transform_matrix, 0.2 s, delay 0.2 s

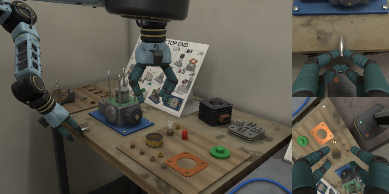R 451 -226 194, 0 1 -100, -83 56 1, 42, tips 19 -29 131, 19 29 131, -19 28 131, -19 -29 131. L 365 69 -4, 54 -2 -84, -3 -100 0, 6, tips 19 13 130, 19 -9 130, -19 -5 131, -19 6 131. Base. Camera 42 -682 412, 61 71 -34, 76 -65 0
right matrix: -0.563 -0.827 -0.003 0.451 -0.827 0.563 0.013 -0.226 -0.009 0.010 -1.000 0.194; gripper: 0.042; thumb: 0.019 -0.029 0.131; index: 0.019 0.029 0.131; middle: -0.019 0.028 0.131; ring: -0.019 -0.029 0.131
left matrix: 0.843 -0.034 0.537 0.365 -0.030 -0.999 -0.017 0.069 0.537 -0.002 -0.844 -0.004; gripper: 0.006; thumb: 0.019 0.013 0.130; index: 0.019 -0.009 0.130; middle: -0.019 -0.005 0.131; ring: -0.019 0.006 0.131
base: 0.000 0.000 0.000

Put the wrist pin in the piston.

right matrix: -0.563 -0.827 -0.002 0.451 -0.827 0.562 0.013 -0.226 -0.010 0.009 -1.000 0.194; thumb: 0.019 -0.028 0.131; middle: -0.019 0.029 0.131
left matrix: 0.843 -0.034 0.537 0.366 -0.030 -0.999 -0.017 0.069 0.537 -0.002 -0.843 0.007; gripper: 0.000; thumb: 0.019 0.001 0.125; index: 0.019 0.010 0.120; middle: -0.019 0.017 0.118; ring: -0.019 -0.015 0.119
